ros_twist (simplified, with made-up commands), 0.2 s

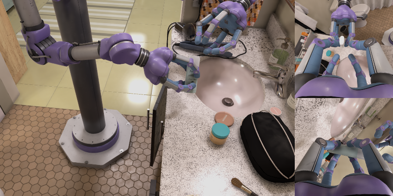R 658 -154 114, 80 40 -44, 46 5 89, 33, tips 0 -27 178, 26 0 178, 0 26 178, -27 0 178. L 667 -50 199, -29 -81 -51, -95 28 10, 51, tips 0 36 179, 36 0 179, 0 -35 178, -36 0 179. Camera 823 -827 674, -32 64 -70, 89 46 2

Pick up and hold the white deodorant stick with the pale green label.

right_twist: {linear: {x: -0.010, y: 0.037, z: 0.008}, angular: {x: -0.05, y: 0.03, z: 0.19}}
right_gripper: {position: 0.018}
right_thumb: {thumb_x: 0.000, thumb_y: 0.000, thumb_z: 0.000}
right_index: {index_x: 0.000, index_y: 0.000, index_z: 0.000}
right_middle: {middle_x: 0.000, middle_y: 0.000, middle_z: 0.000}
right_ring: {ring_x: 0.000, ring_y: 0.000, ring_z: 0.000}
left_twist: {linear: {x: 0.000, y: 0.000, z: 0.000}, angular: {x: 0.00, y: 0.00, z: 0.00}}
left_gripper: {position: 0.052}
left_thumb: {thumb_x: 0.000, thumb_y: 0.000, thumb_z: 0.000}
left_index: {index_x: 0.000, index_y: 0.000, index_z: 0.000}
left_middle: {middle_x: 0.000, middle_y: 0.000, middle_z: 0.000}
left_ring: {ring_x: 0.000, ring_y: 0.000, ring_z: 0.000}
